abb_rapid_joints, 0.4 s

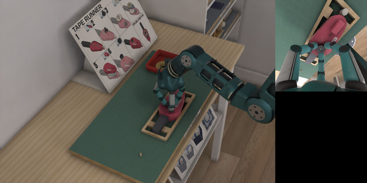R joints -1 9 96 12 -67 162, 496 31 73, 0 0 -100, -95 -31 0, 25, tips 0 -21 152, 17 10 152, -19 11 152. Torso joints 766. Camera -172 821 1098, 53 -50 -68, -71 -70 -3
MoveAbsJ [-1.3,9.1,96.0,11.8,-66.8,162.3], vmax, fine, tool0;
g_MoveTo 24.6;
Set_thumb [0.0,-20.7,151.8];
Set_index [17.0,9.8,151.8];
Set_middle [-18.6,10.8,151.9];
Set_torso [766.3];

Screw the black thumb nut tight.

MoveAbsJ [5.1,16.2,85.6,37.9,-88.1,110.8], vmax, fine, tool0;
g_MoveTo 28.8;
Set_thumb [0.0,-23.5,151.7];
Set_index [18.0,10.8,151.9];
Set_middle [-21.1,12.0,151.8];
